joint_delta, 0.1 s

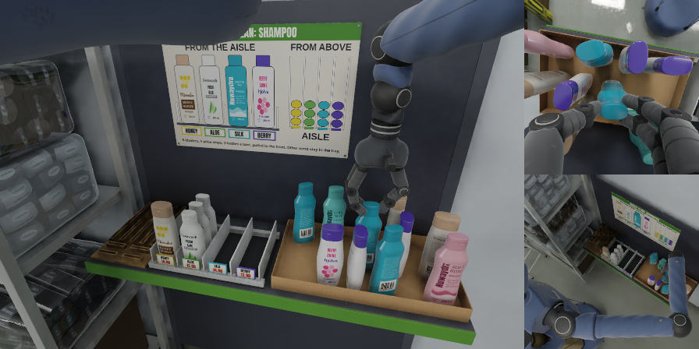R joints 102 59 -120 96 -70 4 31, 746 -509 196, 0 1 -100, -10 99 1, 25, tips 0 -25 176, 15 25 178, -15 21 177. Torso joints 908. Base. Camera 59 -416 605, 87 23 -45, 24 -97 -2

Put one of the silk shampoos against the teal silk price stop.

R545503493514472521506485t500527488i500476491m500480492 T499 B500500500
